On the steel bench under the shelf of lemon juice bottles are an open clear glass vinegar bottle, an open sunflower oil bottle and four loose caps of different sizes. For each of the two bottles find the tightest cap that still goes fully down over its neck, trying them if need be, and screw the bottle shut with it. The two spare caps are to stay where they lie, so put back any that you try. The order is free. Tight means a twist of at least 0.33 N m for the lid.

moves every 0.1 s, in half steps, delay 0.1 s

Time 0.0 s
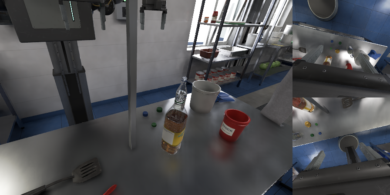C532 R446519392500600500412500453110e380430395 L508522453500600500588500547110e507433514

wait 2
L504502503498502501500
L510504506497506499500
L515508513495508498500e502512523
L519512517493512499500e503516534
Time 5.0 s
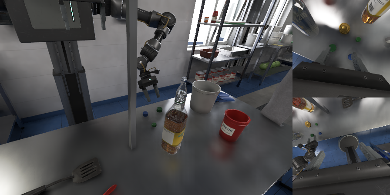C532 R446519392500600500412500453110e380430395 L518614427541581458428500430063e531518497

L529540515494476492500
L514520506496488495500
L505508502
hold
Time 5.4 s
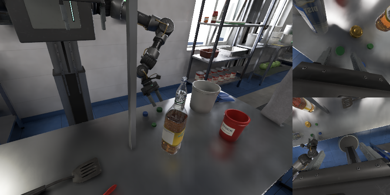C532 R446519392500600500412500453110e380430395 L524622430551577461439500421063e529525496

L500500500
hold
L500500500500498500500
hold
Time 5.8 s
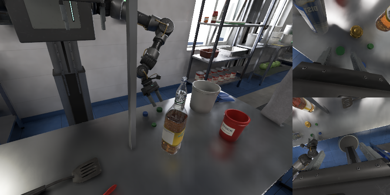C532 R446519392500600500412500453110e380430395 L524622430551577461439500421063e529525496

hold
hold
L505514496500500500496
L512528492500500500491
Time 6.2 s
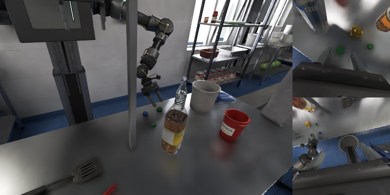C532 R446519392500600500412500453110e380430395 L524622430551577461440500420063e529525496

L515534490
L514532491500500500497
L510528493
L507520497
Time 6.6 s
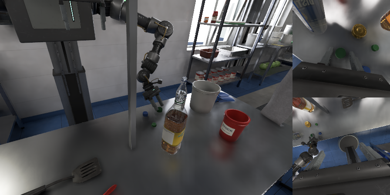C532 R446519391500600500412500453110e380430395 L526629428551577461440500420051e527528493

L504508498
L502502499500500500460
L499500498500500500460
L499500498500500500463
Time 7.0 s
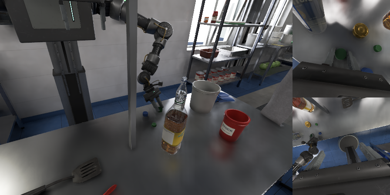C532 R446519392500600500412500453110e380430395 L527631428551577461440500420036e527530492

hold
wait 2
L500476500
L499450498500502500500
L501430488500504500500
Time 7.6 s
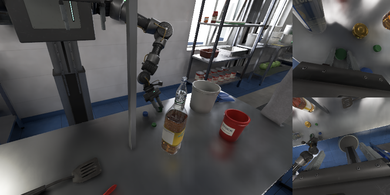C532 R446519392500600500412500453110e380430395 L527630428551577461440500420035e527529492

L501424475500508500500e513456509
L504418454500512500500
L504416436500518500500
R499500498 L505412424502522499500
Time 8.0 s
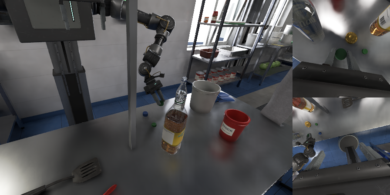C532 R446519392500600500412500453110e380430395 L527615423549577458435499424035e530521495

L504410416502524499500
L504408411500524500500
L506406411500524500500e507450459
L506406411500526500500e505448460
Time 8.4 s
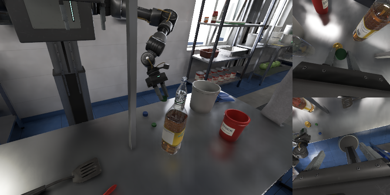C532 R446519392500600500412500453110e380430395 L528596406542577451424500435035e532512489

L503406410500526500500e501448455
L503408410500526500500e499454456
L502408412500524500500
L503412419500524500500
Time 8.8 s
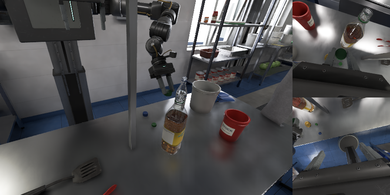C532 R446519392500600500412500453110e380430395 L529577388532577444413500450035e532502481

L503422428500522500500
L502442445500516500500
L500460464500510500500
L500480482
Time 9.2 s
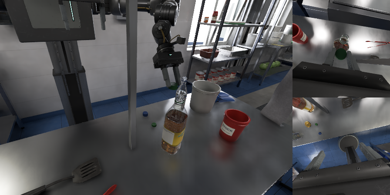C532 R446519391500600500412500453110e380430395 L529562373523577440407500464035e531495473

hold
hold
hold
hold
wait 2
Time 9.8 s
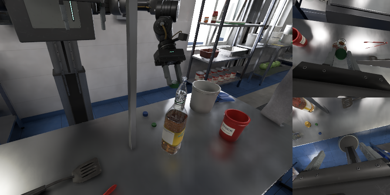C532 R446519392500600500412500453110e380430395 L529559371522577440406500465035e530494471

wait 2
L507502483
L514504464
L516504455500502500500
L516504455
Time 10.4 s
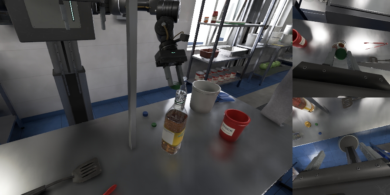C532 R446518392500600500412500453110e380430395 L531560368522577440406500465035e529494468

L514504460
L511502468
L507504483
L504506494
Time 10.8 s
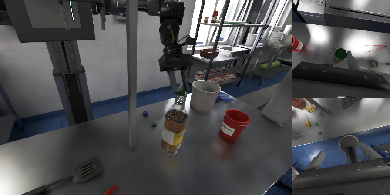C532 R446519391500600500412500453110e380430395 L533561359522577440406500466035e527495461

L500508500
L498506501
L498508501
L498508501
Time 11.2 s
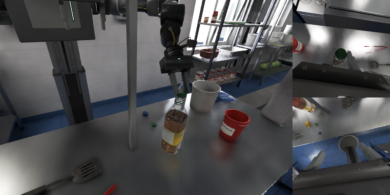C532 R446519392500600500412500453110e380430395 L534562358522577440406500466035e527496461

L500508500
L500506500
hold
hold
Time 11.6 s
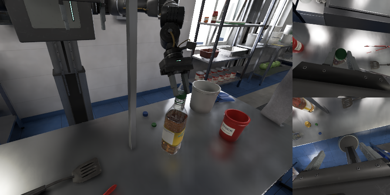C532 R446519392500600500412500453110e380430395 L534564358522577440406500466035e527497460

hold
L500502500
L500506500
L500510500
L499510498
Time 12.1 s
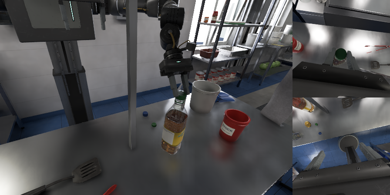C532 R446519392500600500412500453110e380430395 L534565358522577440406500466035e527497460

hold
L500502500500500500521
hold
hold
